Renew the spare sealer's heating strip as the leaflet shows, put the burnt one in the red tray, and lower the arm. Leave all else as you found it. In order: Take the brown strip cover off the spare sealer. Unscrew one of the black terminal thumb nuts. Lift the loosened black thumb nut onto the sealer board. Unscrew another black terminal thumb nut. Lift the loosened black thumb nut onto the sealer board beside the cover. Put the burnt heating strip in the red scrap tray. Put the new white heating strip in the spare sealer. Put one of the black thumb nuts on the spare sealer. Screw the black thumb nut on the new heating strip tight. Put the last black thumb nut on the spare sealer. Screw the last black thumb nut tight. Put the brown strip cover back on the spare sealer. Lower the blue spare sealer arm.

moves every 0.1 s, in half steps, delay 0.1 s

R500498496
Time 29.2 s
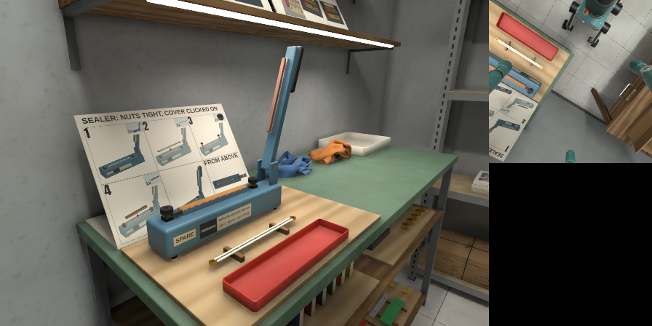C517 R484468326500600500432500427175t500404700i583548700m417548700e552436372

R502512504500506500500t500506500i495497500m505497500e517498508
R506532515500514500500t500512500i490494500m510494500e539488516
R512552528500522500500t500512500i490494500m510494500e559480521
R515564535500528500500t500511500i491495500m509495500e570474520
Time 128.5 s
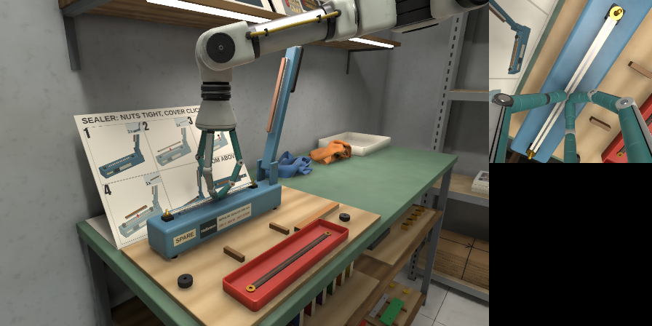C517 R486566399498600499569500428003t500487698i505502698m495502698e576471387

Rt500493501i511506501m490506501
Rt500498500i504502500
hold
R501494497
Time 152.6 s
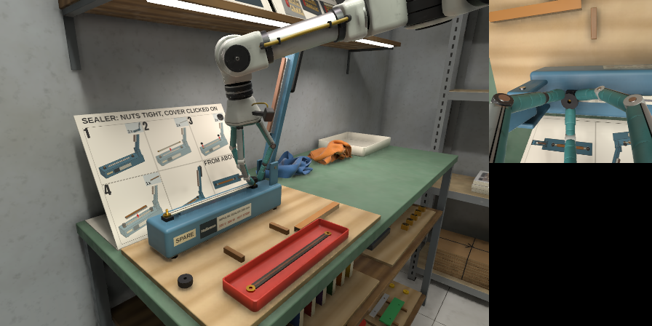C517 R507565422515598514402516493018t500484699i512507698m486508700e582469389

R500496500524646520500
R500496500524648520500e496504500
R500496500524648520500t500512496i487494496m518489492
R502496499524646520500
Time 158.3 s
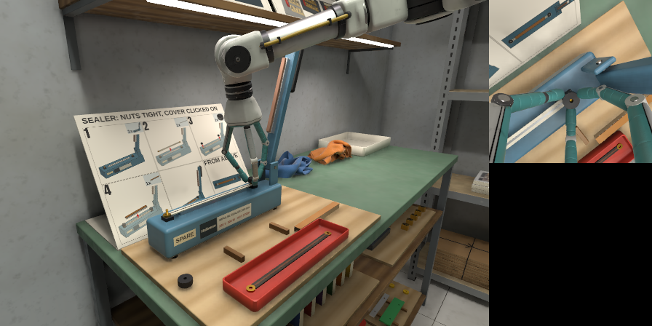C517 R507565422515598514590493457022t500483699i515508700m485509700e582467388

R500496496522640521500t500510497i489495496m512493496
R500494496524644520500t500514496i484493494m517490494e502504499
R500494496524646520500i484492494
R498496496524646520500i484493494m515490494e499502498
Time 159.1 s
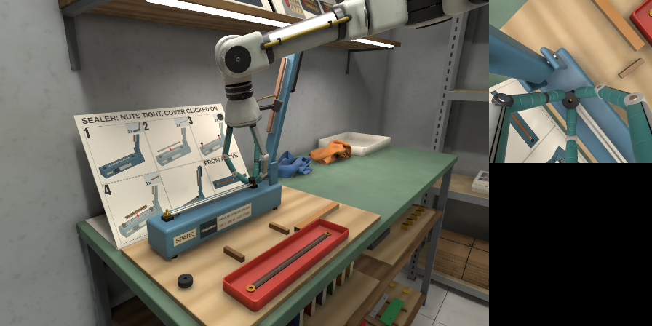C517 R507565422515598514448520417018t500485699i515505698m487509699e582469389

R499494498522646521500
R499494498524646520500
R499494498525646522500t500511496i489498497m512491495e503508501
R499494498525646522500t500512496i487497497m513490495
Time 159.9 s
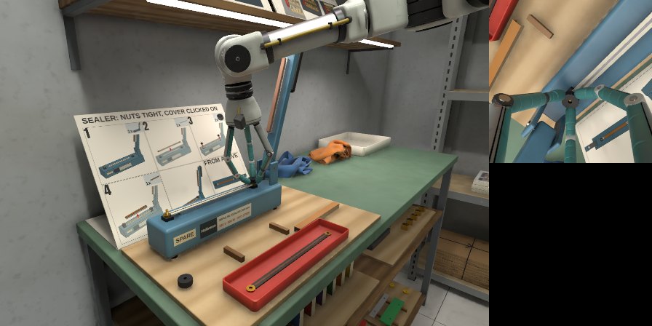C517 R507565422515598514426502567017t500486699i513505698m486508700e583470389

R502498499524644520500
R502496499521630519500t500511496i489497497m515489493
R502496499520616516500t500512496i487496496m516488492e502504499
R502496499517604514500
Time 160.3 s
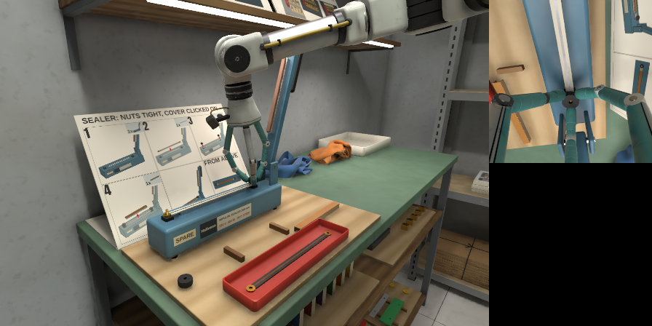C517 R507565422515598514505485599017t500486699i514505698m486509700e583472389

R501494497517600514500
R501494497516598513500m515487492
R502494499516592513500e496502500
R502494499512566508500i484498496m514484492
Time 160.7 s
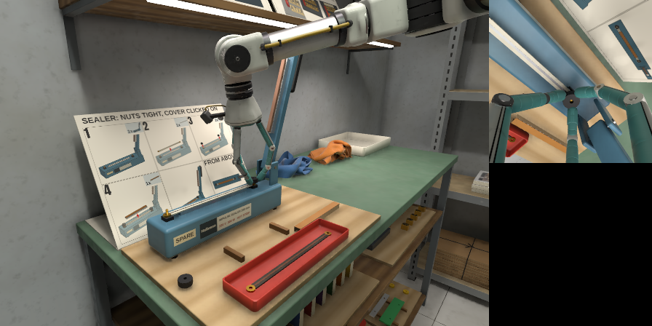C517 R507565422515598514559480578018t500486699i515504698m488511700e583473389

R502494499507536506500
hold
Ri482500495m512483492
hold
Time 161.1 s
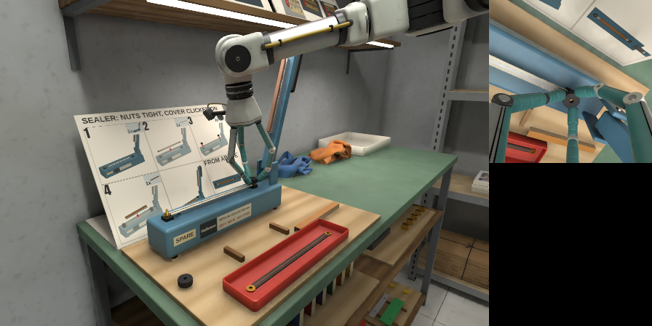C517 R507565422514598514571480568018t500486699i516504699m488511700e584472389

hold
R501494497501500497500t500506499i491500498m506491497
R500492496501496497500t500499500i500499500m501500500
R498478486498486496500i501500500m499501500
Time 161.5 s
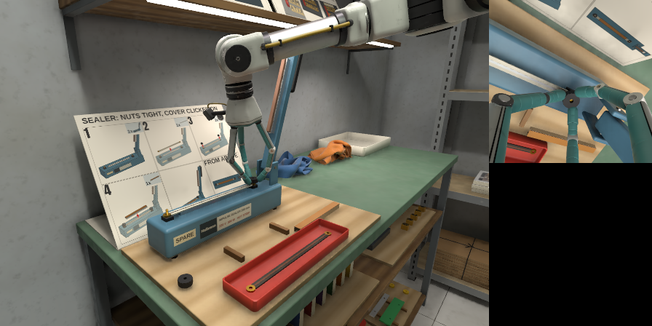C517 R507565422515598514570480568019t500485699i516504699m488511700e583472389

R494466470494470496500t500499500i501501500m499501500
R485468439490442496500t500498500i501501500m498501500
R478482412484414494500t500494500i503504500m494502500
R470494393481394491500t500493501i503505500m493501500e497492499
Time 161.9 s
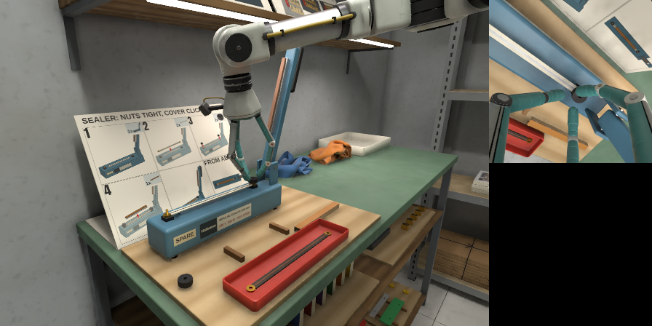C517 R505560416513598514554481582023t500483699i518505699m486512700e584471389

R467500388479386492500i502505500m495500500
R464508389480384493500i501503500
R461514393480384493500t500499500m499499500
R455522395482384494500i500501500e467510494
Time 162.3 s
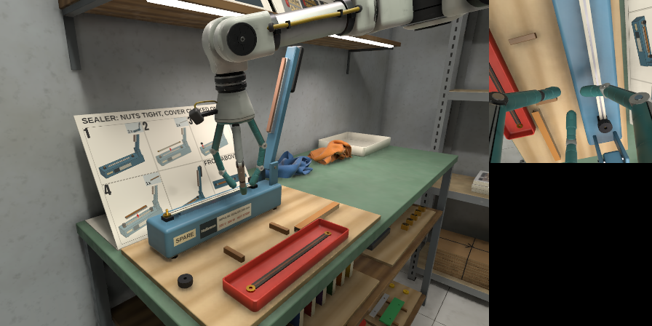C517 R499561398510599511490490599033t500477700i520511700m480513700e583470389

R450528397483384496500e457512492
R449534400484384498500e455514491
R447538401484384498500e454520489
R447540401487384499500e446522486
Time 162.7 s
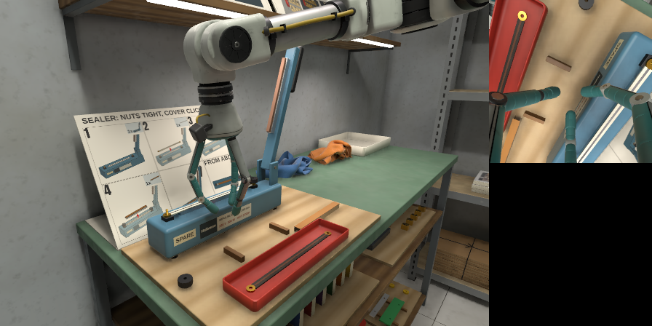C517 R491566381506600507430500571034t500477700i520511700m480512700e576472387

R448538403487382501500e445524484
R448538403490382502500e449526483
R448538405491384504500e448524481
R452534414492396506500
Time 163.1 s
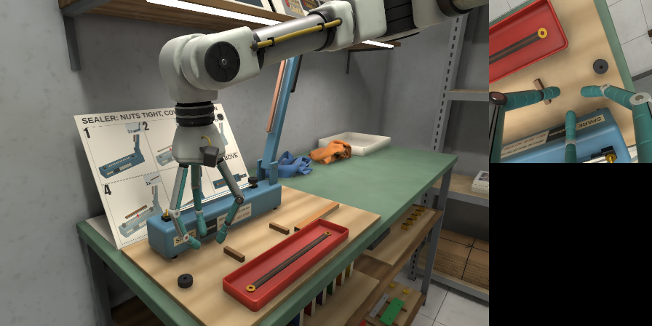C517 R481574362503600503400502502034t500477700i520511700m480512700e564476384

R460528428493414505500
R475516452497444503500
R487506475498472501500
hold
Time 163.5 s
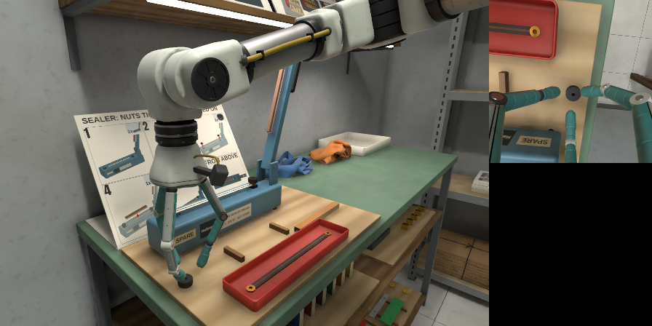C517 R475578353500600500407500464034t500477700i520511700m480512700e559478382

hold
hold
hold
R502510499t500503499i497498499m504497498
R500522500t500507498i491495498m510494497
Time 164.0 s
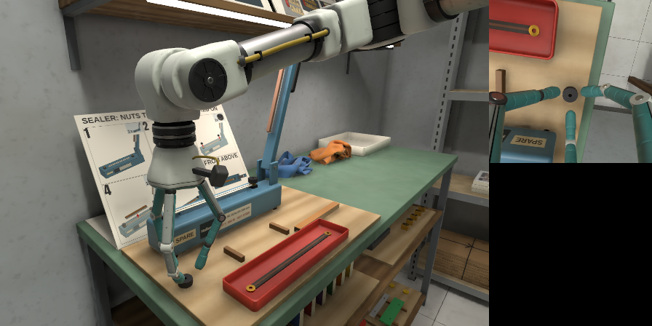C517 R475578352500600500407500462034t500477700i520511700m480512700e558479381

R502530499t500502499i497499499m503498499
R501528497t500498501i502501501m498501501
Rm495503502
R499506498
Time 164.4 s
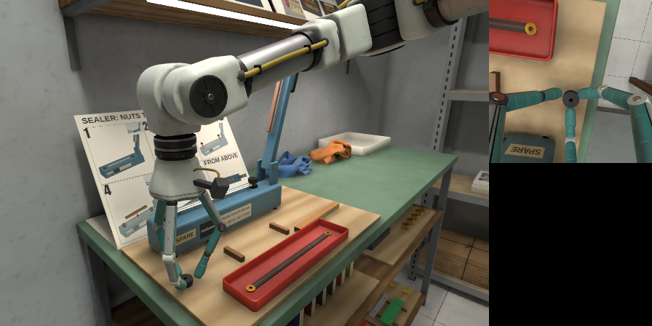C517 R475583353501600500407500463027t500479699i517510699m483510699e558481381

hold
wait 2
Rt500505500i495498500m505497500
hold
Rt500505500i495497500m505497500
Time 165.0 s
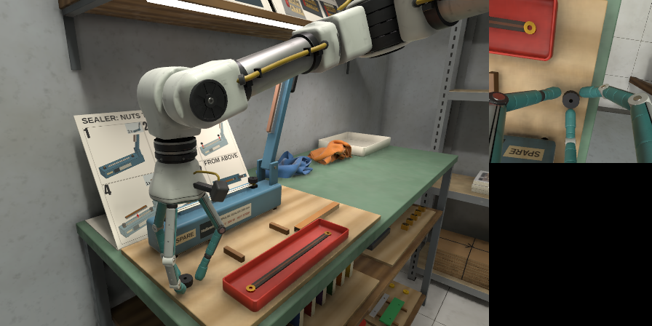C517 R475584353500600500407500463028t500479700i518510700m483510700e558482381

Rt500505500i495497500m505497500
Rt500501499i498499499m502499499
Rt500506498i493496497m508496497
Rt500510496i487493494m514492494
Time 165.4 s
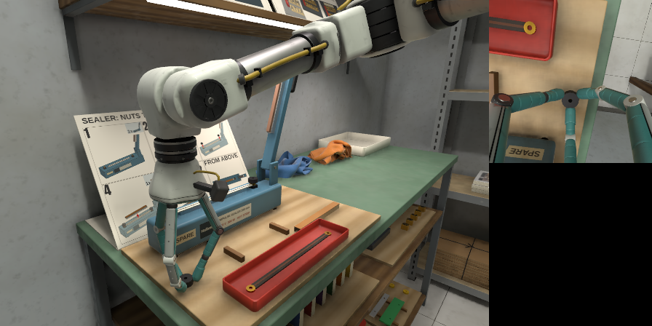C517 R475584353500600500407500463020t500483700i515508700m486508700e558482381

Rt500513496i484491494m517490493
R501494497i484491494
R501484497
R501474497
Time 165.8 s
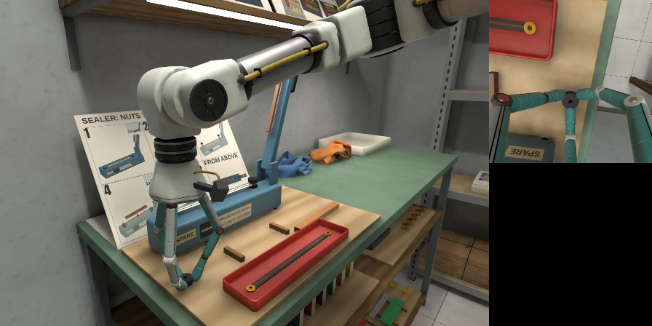C517 R475583353500600500407500463018t500485699i513508699m487508700e558482381

R499470498i485492494
R499474498
hold
hold
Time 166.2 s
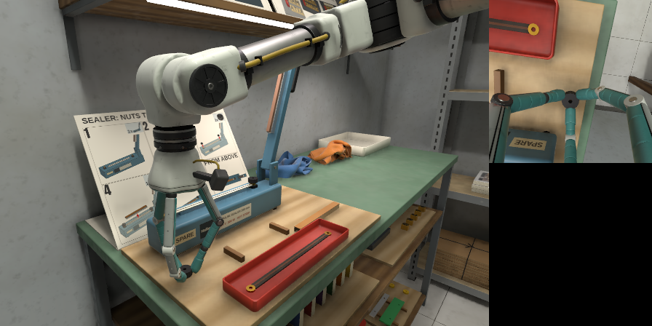C517 R475579353500600500407500463018t500485699i513508699m487508700e558480381

hold
R501496497
hold
R501494497500494500500e501490502
R497482503500462500500t500511496i484493494
R496468510500424500500
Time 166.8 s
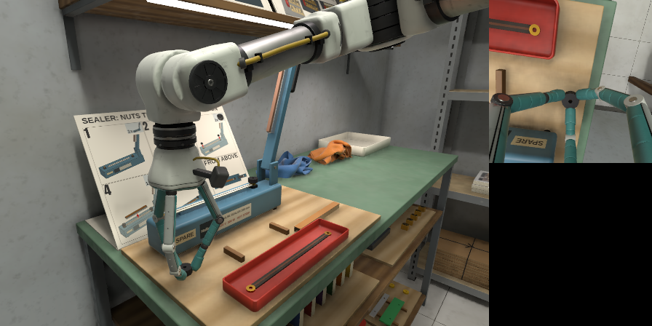C517 R475579353500600500408500462018t500485699i513508699m487508700e558479381

R494458518500398500500
R495454519500386500500e506468504
R492456523500382500500e501470502
R489458526500382500500e505472502
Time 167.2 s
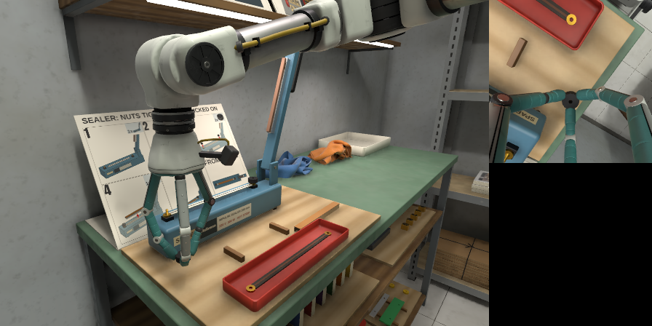C517 R475573356500600500437500422018t500485698i513508699m486508700e559475382

R488464529500382500500e503480501
R485466530500382500500e497482499
R484472533502380499500e495490498
R482474534502380499500e492492497
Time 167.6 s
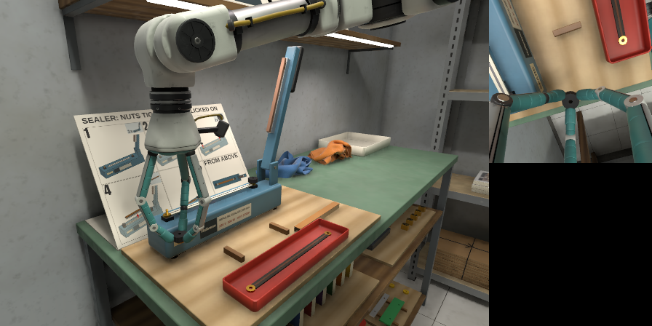C517 R473567361500600500502500400018t500485698i513508699m486508700e559470382

R481476536500380500500e492494497
R480478539500380500500e490496496
R479480542500380500500e487496495
R479480542500382500500t500510498m518491493e491498495
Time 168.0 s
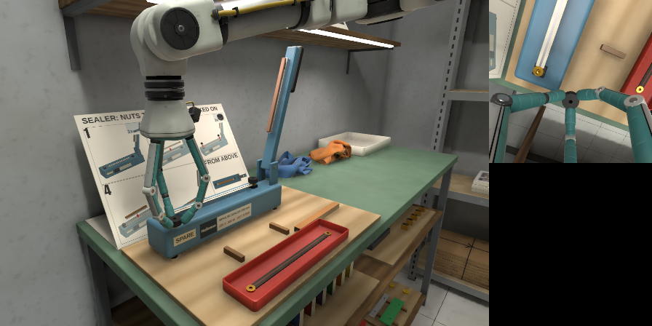C517 R469563367500600500566500425018t500485698i513508699m486508700e558469381

R478480540500382500500e489498494
R481482536500390500500e489498494
R486488523501422502500e492502497
R492492512503458501500
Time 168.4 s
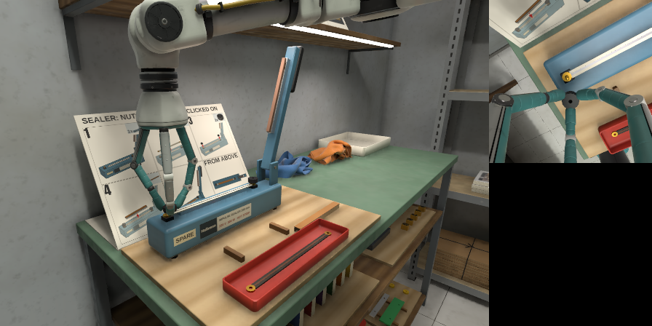C517 R465560375500600500599500490018t500485699i513508699m487508700e555468380

hold
hold
hold
R500498496500500500500
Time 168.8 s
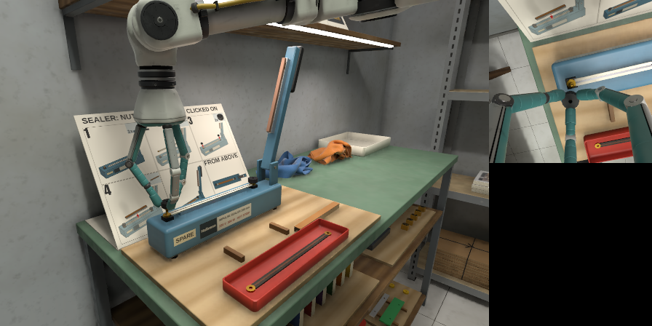C517 R464560377500600501600500501018t500485699i513508699m487508700e555468380

R498498501
R494500511
R492502517
R492502517
R494502511
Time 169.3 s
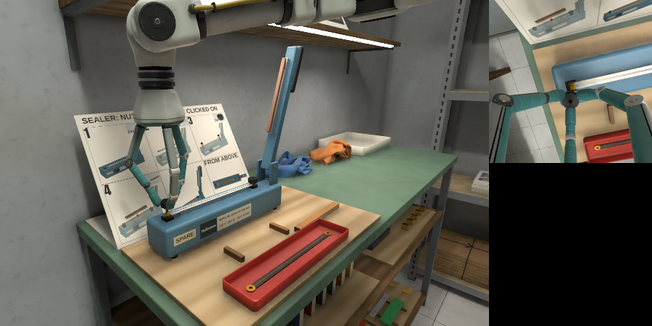C517 R464560378500600500600500501018t500485699i513508699m487508700e554469380

R495502504t500510496i484493495
R498504501
hold
R501502497
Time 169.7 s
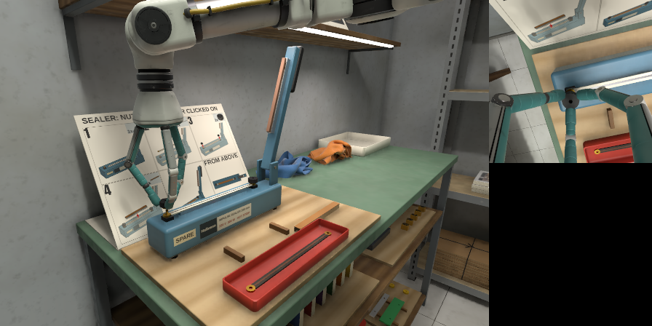C517 R463561380500600500600500501018t500485699i513508699m487508700e553469379

R500502496
R500504496
R500506496
R501506497
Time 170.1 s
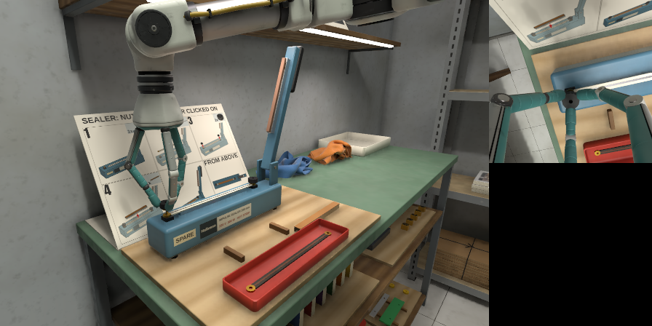C517 R463562380500600500600500501018t500485699i513508699m487508700e553470379

hold
hold
hold
hold
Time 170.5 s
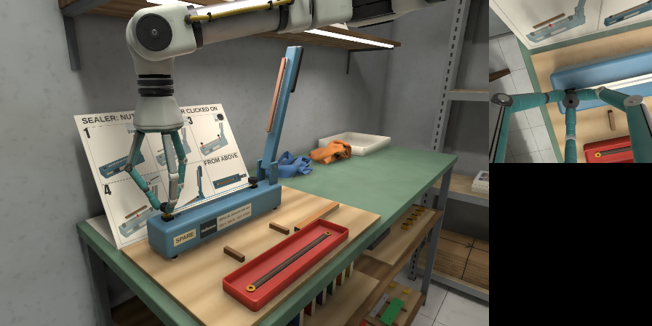C517 R463563380500600500600500501018t500486699i513508699m487508700e553471379

R501500497
R500504496
R500506496
R500506496500504500500
R499502498500530500500
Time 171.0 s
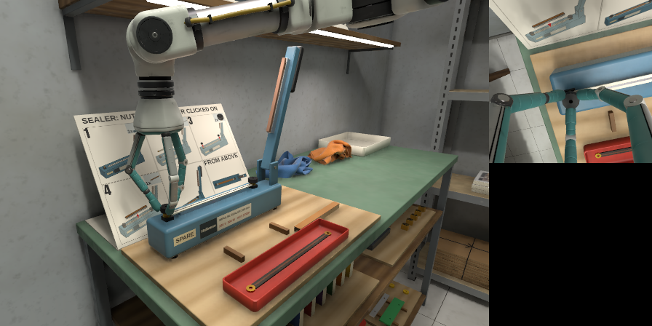C517 R463564380500600500600500501018t500485699i513509699m487508700e553471379

R500500496500560500500e497502499
R500500496500586500500
R500500496500600500500t499509498i483494494m517490493e497498499
R500500496500616500500
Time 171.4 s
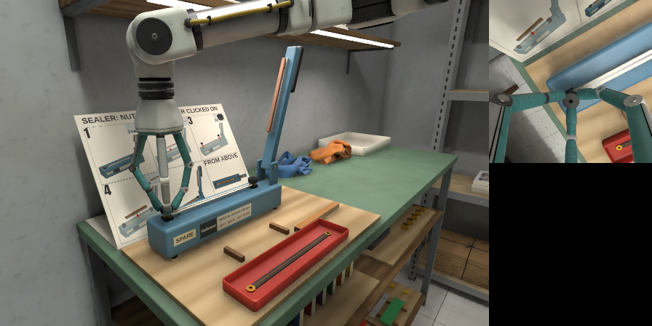C517 R463564380500600500594500467018t500485699i514508700m488509699e553471379

R500500496500632500500e502498499
R500500496500642500500m517489493
R501500497500648500500e497496499
R501500497500648500500
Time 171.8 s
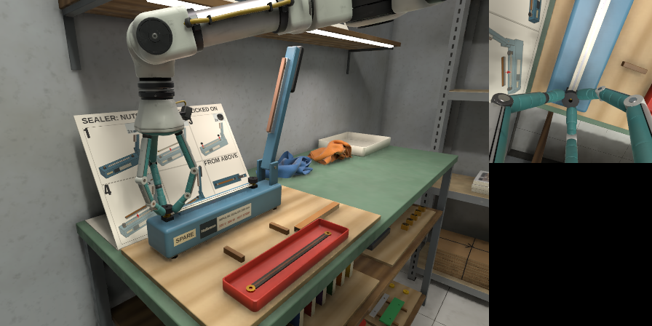C517 R463564380500600500545500411018t500484699i513508700m489508699e553471379

R501500497502650499500
R501500497502650499500t500511497m515489493e497502499
R501500497500650500500
R501498497500650500500e497496499
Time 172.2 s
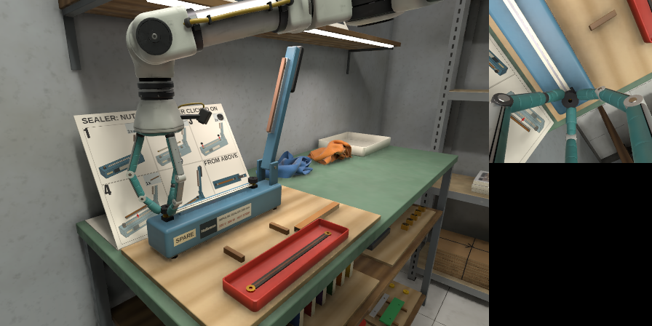C517 R463564380500600500451500413018t500484699i513508699m488508699e553470379

R501498497500650500500
R500498496500650500500e497496499
R500500496500648500500
R500498496501648502500e496496500
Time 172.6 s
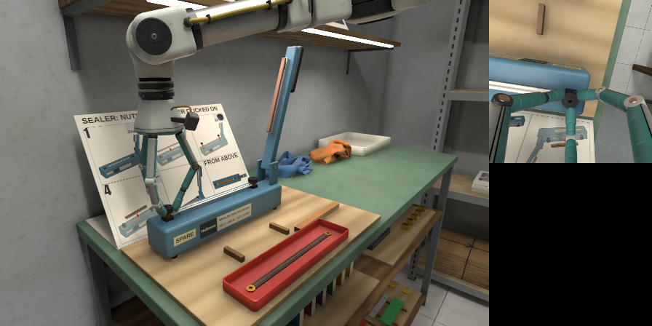C517 R463564380500600500404500471018t500485699i513509699m487508699e552469379

R500498496500650500500
R500498496500650500500i485492494e495492498
R500500496500650500500
R501498497502650499500
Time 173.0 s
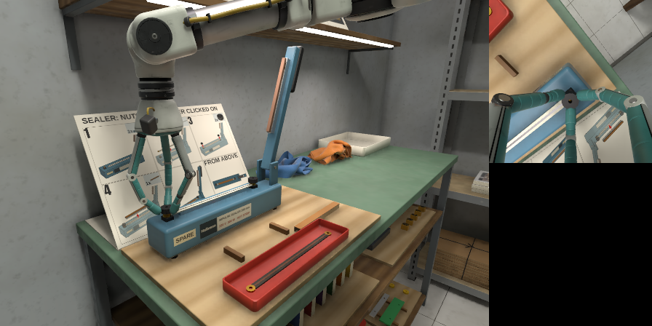C517 R463564380500600500416500554018t500485699i513509699m487508699e552468379

R500498496502650499500e499496498
R498498496501650502500
R498498496501648502500e497494499
R500498496501648502500
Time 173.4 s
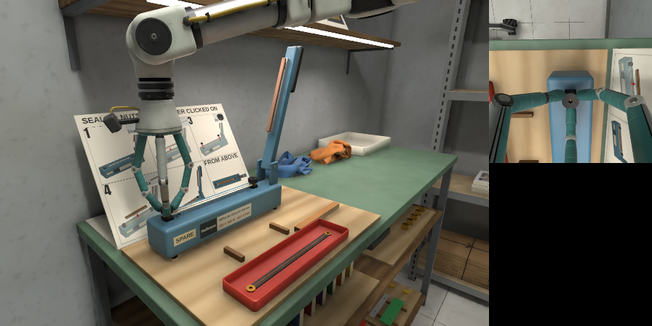C517 R463564380500600500488500599018t500485699i513509699m487508699e552467379

R500498496500650500500e492492497
R498498496500650500500
R498498496500642500500
R498498496502600499500i484491494m515488494
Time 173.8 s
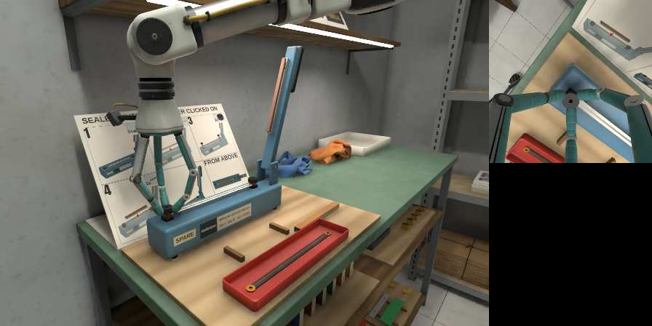C517 R463564380500600500568500573018t500485699i513509699m488509699e552465378

R500498496502554499500
hold
R500498496500506500500m516487493
hold
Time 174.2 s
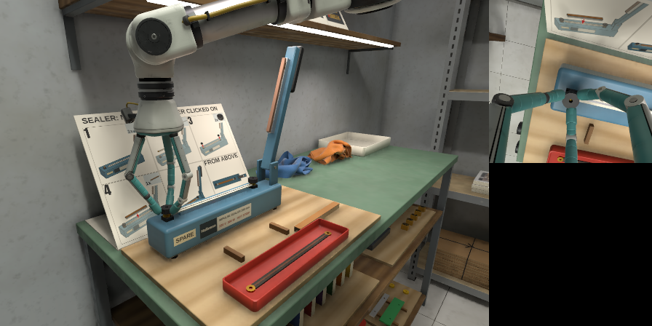C517 R463564380500600500588500547018t500485699i513509699m488508699e551465378

hold
R498498496500496500500t500505498i492495497m508494497
R498498496500484500500t500501500i500500501m500500501e499496498
R498498496500444500500t500499500i501501500m499500500
R501498497500400500500t500498500i501501500m499500500
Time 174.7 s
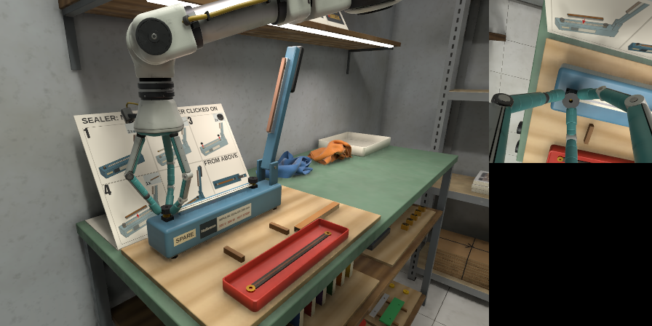C517 R463564380500600500587500549019t500485699i514509700m487509700e551465378

R501500497500370500500t500497500i501500499m499501499e501512502
R502498499500358500500t500497500i502501499m499502499
R500496500500354500500t500497500i503501500m497503499
R499496498500352500500t500498500i502501500e503508501
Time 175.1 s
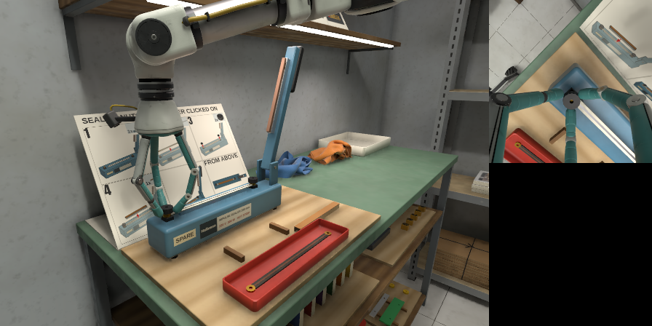C517 R463565380500600500540500592024t500482699i516511699m485510699e551466378

R501498497500352500500t500498500m498500500
R501498497500352500500i501500500m499499501
R501498497500352500500e503506501
R501496497500352500500i501499500
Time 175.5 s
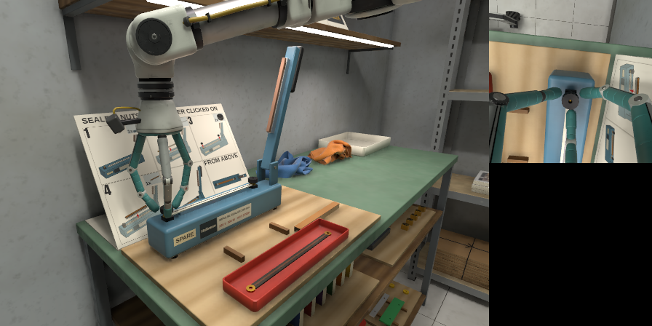C517 R463564380500600500456500590030t500479699i518511699m482511699e552468379

R501496497500352500500
R500496496500352500500e498512501
R501498497500352500500
R501498497500350500500e496506500
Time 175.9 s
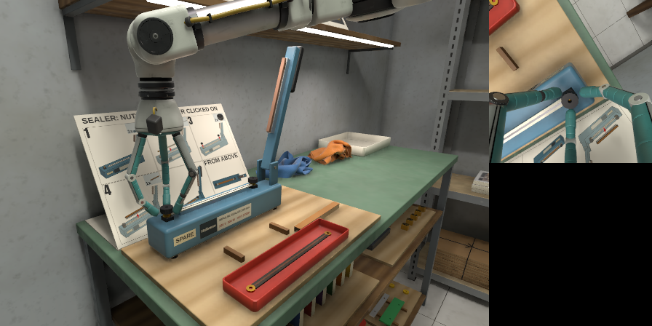C517 R463564380500600500403500525030t500479699i519511699m482511700e553469379

R501498497500350500500
R498496496500352500500
R498496496502352499500e497508499
R499498498502352499500
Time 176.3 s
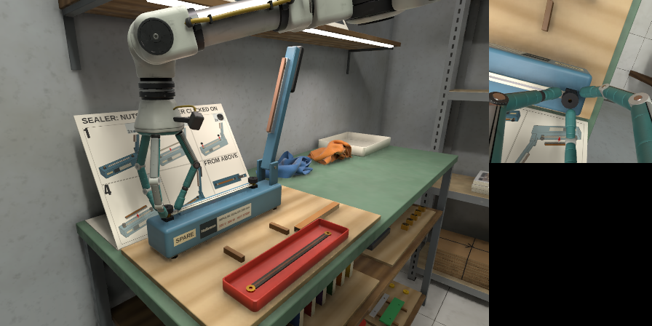C517 R463564380500600499425499434030t500479699i519511699m482511700e553470379

R501498497502352499500e497502499
R501498497500352500500
R501496497500352500500e500502500
R501498497500352500500
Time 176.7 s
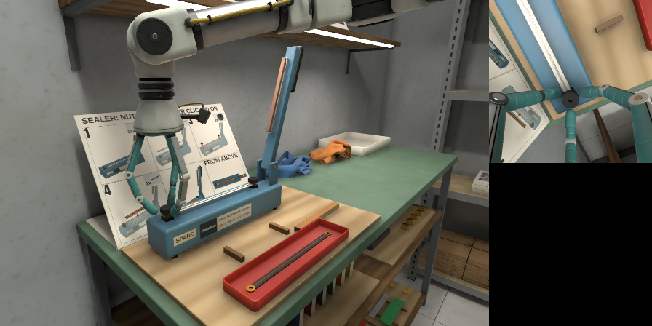C517 R463564380500600500491500400030t500479699i519511699m482511700e553470379

R501498497500352500500e500504500
R500498496500360500500
R500496496500400500500
R500496496500444500500
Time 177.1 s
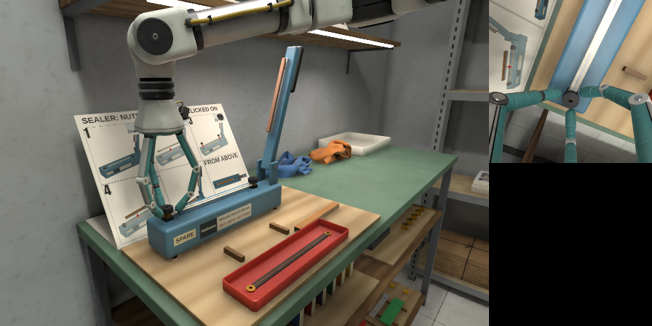C517 R463564380500600500569500428030t500479699i519511699m482511700e553471379

hold
hold
hold
hold
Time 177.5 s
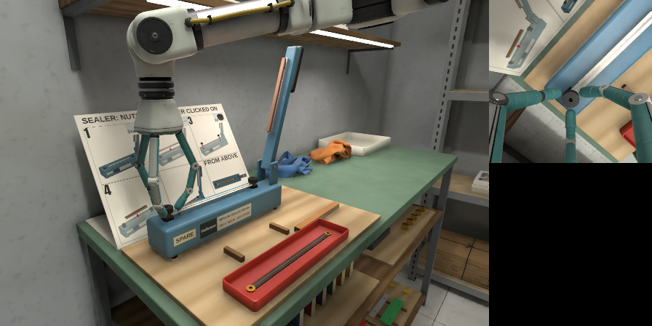C517 R463564380500600500585500447030t500479699i519511699m482511700e553471379

R499498498502504499500t500505500i496498500m505497500
R499498498502506499500
R501498497500506500500t500505500i496498500m505497500
R501498497500514500500t500505500i496498500m505497500
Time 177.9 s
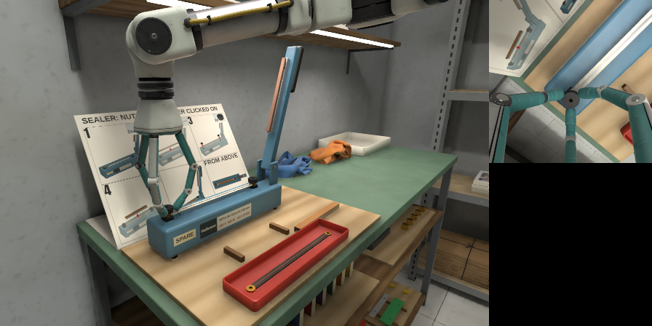C517 R463564380500600500584500445022t500483699i516509699m485509700e553471379

R501498497500554500500t500501500i499500500m501499500e502496499
R501498497500598500500t500504498i495497498m506496497
R501498497500630500500t500508497i489495496m511493495
R501498497500642500500t500510497i488494496m512493495e497498499
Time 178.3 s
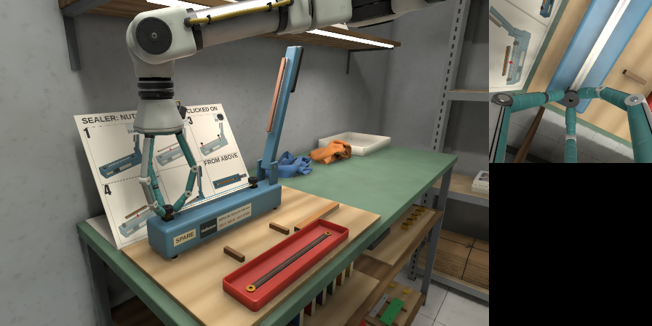C517 R463564380500600500559500420019t500484699i515508699m487508700e553471379

R501496497502646499500t500509497i489495496m510494496
R501496497502648499500t500510497i488494496m511493496
R500496496502650499500t500511496i486493495m513492495e499498498
R502496495500650500500t500512496i484492494m515491494
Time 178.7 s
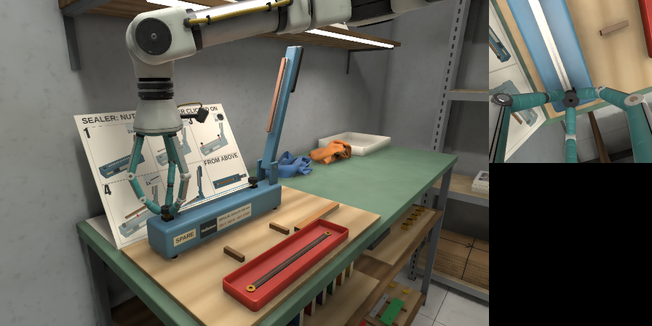C517 R463564380500600500468500405018t500485699i514508699m487507699e553470379

R502496495500648500500e497496499
R500496496500648500500i485492494
R500496496500648500500e499492498
R499496494501650502500
